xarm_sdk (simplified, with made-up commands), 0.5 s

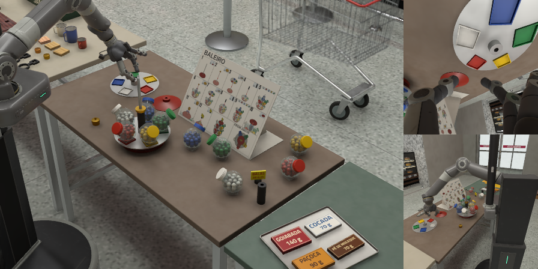R 192 708 113, 45 19 -87, -21 97 11, 49, tips 0 -39 176, 30 124 158, 0 33 178, -30 124 158. Base. Camera 1481 -1408 1493, -33 75 -58, 92 40 -1
arm.set_servo_cartesian([191.9, 707.6, 113.0, 173.1, 28.8, -170.9])
arm.set_gripper_position(273)
arm.move_thumb(0.0, -39.2, 176.1)
arm.move_index(30.3, 123.8, 157.9)
arm.move_middle(0.0, 33.1, 177.8)
arm.move_ring(-30.3, 124.0, 157.7)
base.move(0.0, 0.0, 0.0)

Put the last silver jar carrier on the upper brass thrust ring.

arm.set_servo_cartesian([149.9, 769.3, 82.6, 173.4, 28.8, -144.4])
arm.set_gripper_position(268)
arm.move_thumb(0.0, -36.8, 176.1)
arm.move_index(30.3, 125.3, 156.4)
arm.move_middle(0.0, 33.8, 177.9)
arm.move_ring(-30.3, 124.9, 156.7)
